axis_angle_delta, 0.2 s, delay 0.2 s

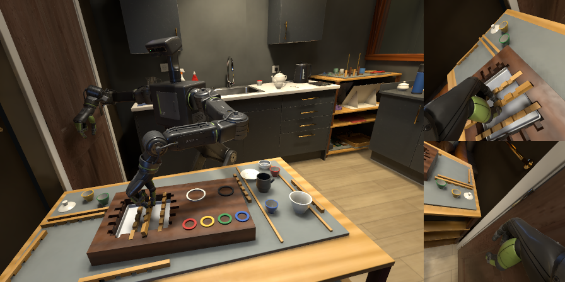R 430 -251 195, 0 0 -100, 98 18 0, 16, tips 15 25 124, 15 69 126, 6 43 74, -10 40 66, -21 39 60. L 519 340 85, -12 20 -97, -71 67 23, 0, tips 16 -36 125, 16 -59 126, 6 -45 64, -10 -42 57, -22 -41 52. Base. Camera 815 878 536, -71 -59 -39, -61 79 -7

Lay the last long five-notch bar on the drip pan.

right position: 0.0 0.0 0.0; gripper: 1.6; thumb: 0.0 -0.1 0.0; index: 0.0 0.0 0.0; middle: 0.0 0.0 0.0; ring: 0.0 0.0 0.0; little: 0.0 0.0 0.0
left position: -0.1 -0.3 -0.5; rotation: -0.79 0.62 0.00 1.3; gripper: 0.0; thumb: 0.1 -0.9 -0.3; index: 0.1 0.9 -0.2; ring: 0.0 0.1 0.0; little: 0.0 0.0 0.0
base: 0.0 0.0 0.0
